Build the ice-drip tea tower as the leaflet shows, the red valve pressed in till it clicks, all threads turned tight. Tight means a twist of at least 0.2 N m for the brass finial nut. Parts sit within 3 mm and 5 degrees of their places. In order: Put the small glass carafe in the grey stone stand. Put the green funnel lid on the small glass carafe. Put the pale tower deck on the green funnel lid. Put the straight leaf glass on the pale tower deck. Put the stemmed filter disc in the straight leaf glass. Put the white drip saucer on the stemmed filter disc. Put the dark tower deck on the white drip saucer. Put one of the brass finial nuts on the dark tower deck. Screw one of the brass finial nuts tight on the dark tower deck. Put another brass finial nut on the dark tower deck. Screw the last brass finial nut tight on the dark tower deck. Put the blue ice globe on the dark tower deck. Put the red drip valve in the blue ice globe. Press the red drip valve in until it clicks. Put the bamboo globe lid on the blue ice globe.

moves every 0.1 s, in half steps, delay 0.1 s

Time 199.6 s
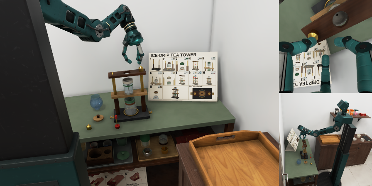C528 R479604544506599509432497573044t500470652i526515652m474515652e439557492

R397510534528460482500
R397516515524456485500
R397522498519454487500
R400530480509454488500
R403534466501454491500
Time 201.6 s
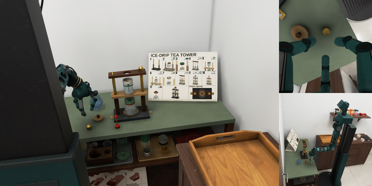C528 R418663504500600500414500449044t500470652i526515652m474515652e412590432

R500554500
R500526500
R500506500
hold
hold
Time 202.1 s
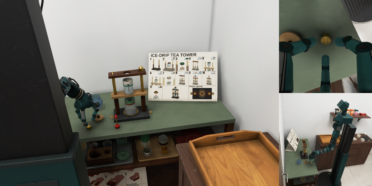C528 R418671504500600500414500449044t500470652i526515652m474515652e412590434

R500522500t500501500i499500500m501499500
R500544500t500509497i489494496m511494496
R500546500t500502500i499499500m502499500
R500534500t500507498i491495497m509495497
R500518500t500515494i482490491m518490491
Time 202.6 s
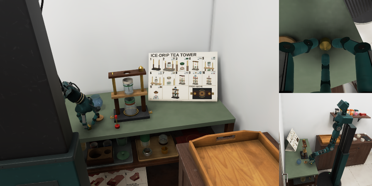C528 R418679504500600500414500449033t500474651i521512651m479512651e411590438

R500506500t500498501i503502501m497502501
Ri508505504
Rt500491503i510506504m491505504
Rt500500501i502501502m498501502
Rt500504500i496498500m503498501
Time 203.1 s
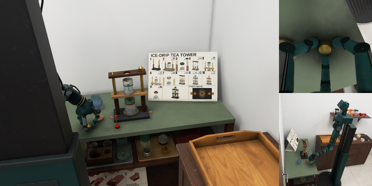C528 R418680504500600500414500449039t500472652i524514653m477514652e411590438

Rt500505500
Rt500505500i495497500m505497500
Rt500505500i495497500m505497500
Rt500505500m505497500
Rt500505500i495497500m505497500
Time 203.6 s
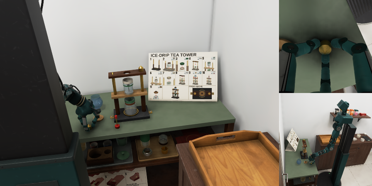C528 R418680504500600500414500449025t500480653i518510653m482510653e411590438

Rt500501499i499499499m502499499
Rt500506497i492495495m508495495
Rt500511494i485491491m515491491
Rt500516492i480488488m520489488
Rt500515493i481489489
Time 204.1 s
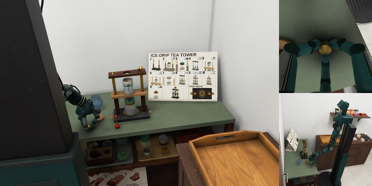C528 R418680504500600500414500449020t500481652i516509652m485509652e411590438

hold
hold
R500482500
R503462503500498500500
R509436507500496500500
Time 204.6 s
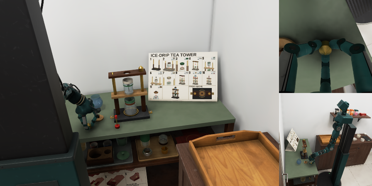C528 R419676505500600500414500449020t500482652i515509652m485509652e412590436

R517416511500494500500
R523404517500490500500
R529402522498488501500
R531400523498488501500
R532402525500488500500
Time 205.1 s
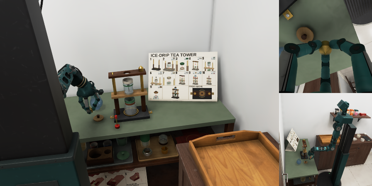C528 R425651509500600500419500441019t500482652i515509652m485509652e413590433

R532400525499486498500
R532400525499486498500
R532400525500486500500
R534402524500484500500
R536404525500486500500
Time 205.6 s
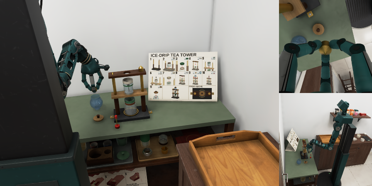C528 R434624516500600501428501431019t500482652i515509652m485509652e414589442

R542406530500486500500
R552414535498488501500
R561424540498488501500
R566442545500490500500
R568462542500492500500
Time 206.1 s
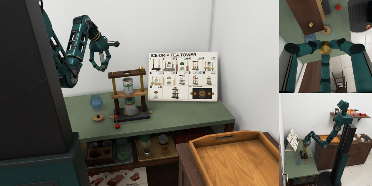C528 R449602526500600500436500423019t500482652i515509652m485509652e422583461

R548496530
R524522515501498497500
R508522504
hold
R497500499500500500500
